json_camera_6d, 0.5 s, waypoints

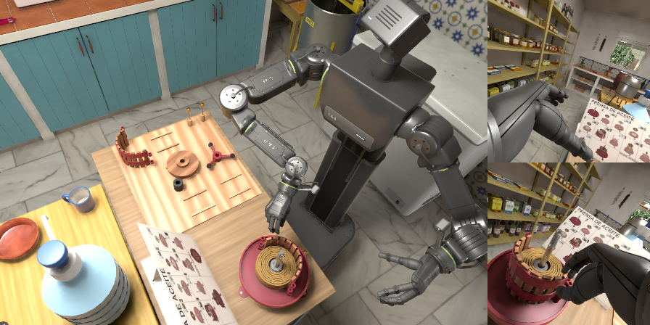R 112 206 1065, -2 82 58, -60 45 -66, 20, tips 13 23 104, 20 56 105, 5 56 105, -8 34 55, -18 33 48. L 315 254 759, -88 9 47, 28 -69 67, 81, tips 13 10 103, 18 -89 104, 3 -89 105, -11 -90 102, -24 -88 86. Base. Camera 1960, 6 -58 -81
{"right": {"position": [0.112, 0.206, 1.065], "rotation": [0.802, 0.360, -0.477, -0.597, 0.453, -0.662], "gripper": 0.020, "thumb": [0.013, 0.023, 0.104], "index": [0.020, 0.056, 0.105], "middle": [0.005, 0.056, 0.105], "ring": [-0.008, 0.034, 0.055], "little": [-0.018, 0.033, 0.048]}, "left": {"position": [0.315, 0.254, 0.759], "rotation": [-0.379, -0.718, -0.583, 0.283, -0.690, 0.666], "gripper": 0.081, "thumb": [0.013, 0.010, 0.103], "index": [0.018, -0.089, 0.104], "middle": [0.003, -0.089, 0.105], "ring": [-0.011, -0.090, 0.102], "little": [-0.024, -0.088, 0.086]}, "base": [0.000, 0.000, 0.000]}

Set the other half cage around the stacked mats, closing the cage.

{"right": {"position": [0.061, 0.159, 1.086], "rotation": [0.662, 0.400, -0.634, -0.749, 0.344, -0.566], "gripper": 0.021, "thumb": [0.013, 0.023, 0.104], "index": [0.020, 0.055, 0.105], "middle": [0.005, 0.056, 0.105], "ring": [-0.008, 0.034, 0.056], "little": [-0.018, 0.033, 0.049]}, "left": {"position": [0.315, 0.254, 0.759], "rotation": [-0.380, -0.718, -0.582, 0.283, -0.690, 0.666], "gripper": 0.081, "thumb": [0.013, 0.010, 0.103], "index": [0.018, -0.089, 0.104], "middle": [0.003, -0.089, 0.105], "ring": [-0.011, -0.090, 0.102], "little": [-0.024, -0.088, 0.086]}, "base": [0.000, 0.000, 0.000]}
